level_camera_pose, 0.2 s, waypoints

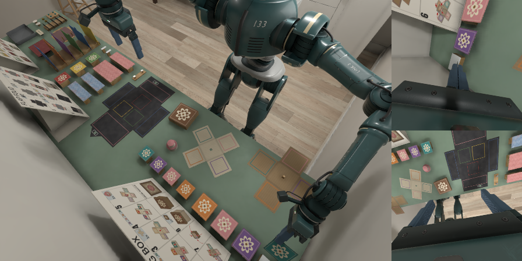R -268 424 583, 0 100 0, -74 0 67, 110. L 204 703 3, -49 73 -48, 44 68 58, 0. Base. Camera 1643, -7 87 49, 100 8 0
R433606396500600500426500567110 L551676251451573452544568558000 B500500500

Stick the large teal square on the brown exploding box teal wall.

L551677264452574454546566559000
